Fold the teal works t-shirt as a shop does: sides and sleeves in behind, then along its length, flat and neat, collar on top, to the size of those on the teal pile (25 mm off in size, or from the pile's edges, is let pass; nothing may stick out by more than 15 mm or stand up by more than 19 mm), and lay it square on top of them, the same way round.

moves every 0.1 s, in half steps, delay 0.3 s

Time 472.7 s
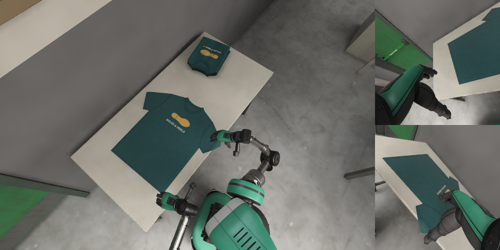C566 R554799347500600500408500538096t515488623i521606624m504606625r487607622l472604602e632812326 L481782265500600500592500462096t515512623i521394624m504394625r487393622l472396602e477752175

hold
R494494511502508501500
R488488528503518503500
R482484538504526506500
R481482540506530506500
R481482540507530505500
R481480540507530505500
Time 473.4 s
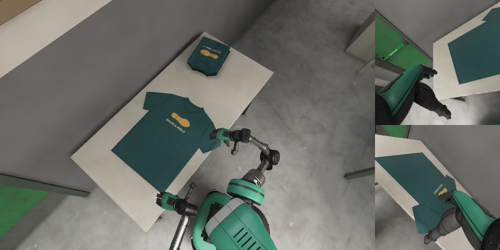C566 R551797351498600502413497548096t515488623i521606624m504606625r487607622l472604602e631810328 L481782265500600500592500462096t515512623i521394624m504394625r487393622l472396602e477752175

R481482542507530505500
R479482541507530505500
R479482539507528505500
R481480540506528506500
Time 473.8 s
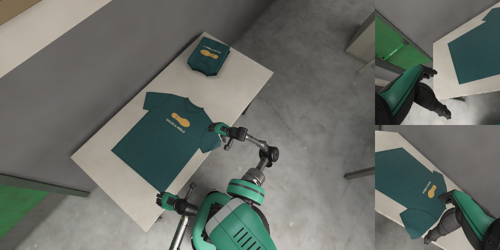C566 R547793360495600507426492566096t515488623i521606624m504606625r487607622l472604602e628806332 L481782265500600500592500462096t515512623i521394624m504394625r487393622l472396602e477752175

R481482540506528506500
R481482540507530505500
R481482540507530505500
R479482541507530505500
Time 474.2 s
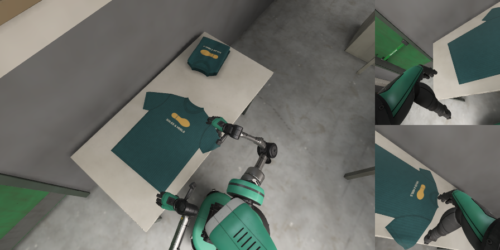C566 R542789370493599513444486582096t515488623i521606624m504606625r487607622l472604602e624801337 L481782265500600500592500462096t515512623i521394624m504394625r487393622l472396602e477752175

R479482541507530505500
R479482539507528505500
R485486529505520504500
R495494513501510503500
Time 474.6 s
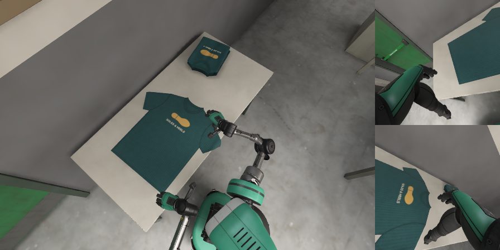C566 R538786378494598517461481590096t515488623i521606624m504606625r487607622l472604602e618795341 L481782265500600500592500462096t515512623i521394624m504394625r487393622l472396602e477752175

hold
hold
hold
hold
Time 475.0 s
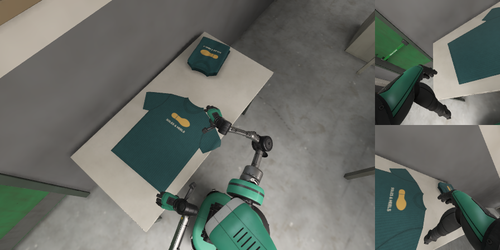C566 R537784382494598520471479593096t515488623i521606624m504606625r487607622l472604602e616793343 L481782265500600500592500462096t515512623i521394624m504394625r487393622l472396602e477752175

hold
B504496497
R500498500 B510491491
B518484485
B524478479
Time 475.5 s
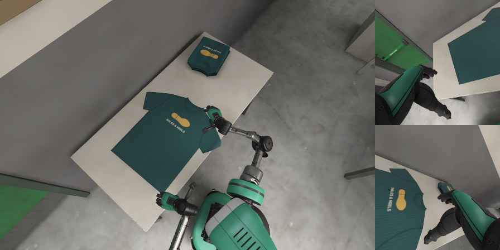C566 R537784382493598520471479593096t515488623i521606624m504606625r487607622l472604602e616793343 L481782265500600500592500461096t515512623i521394624m504394625r487393622l472396602e477752176

L497502508 B529473475
B533469471
B536465468
B538463465
